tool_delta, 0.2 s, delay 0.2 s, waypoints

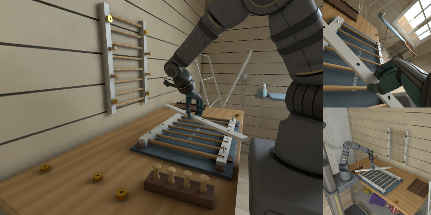R 131 187 624, -3 100 -3, 89 4 45, 22, tips 14 21 106, 18 56 106, 3 57 105. Base. Camera 309, 0 24 97, 100 0 0

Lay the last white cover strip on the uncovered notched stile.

R489529499500501532485t502523493i499486496m500493497
